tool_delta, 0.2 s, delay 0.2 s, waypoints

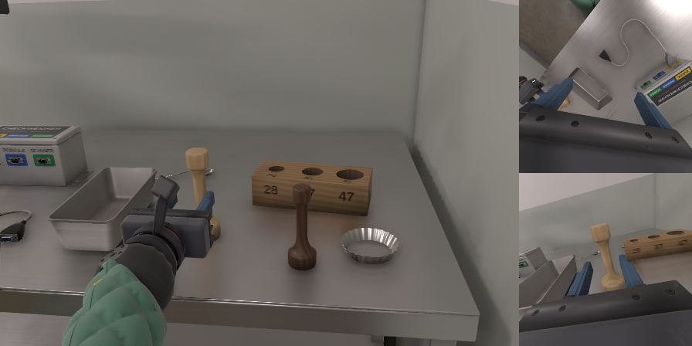R -115 308 657, 17 -2 99, 99 0 -17, 48. L -415 116 741, 0 100 0, -44 0 90, 110. Camera 396, -1 38 93, 100 4 0

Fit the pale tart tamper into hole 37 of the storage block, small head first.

R469501555500499499500 L500499500
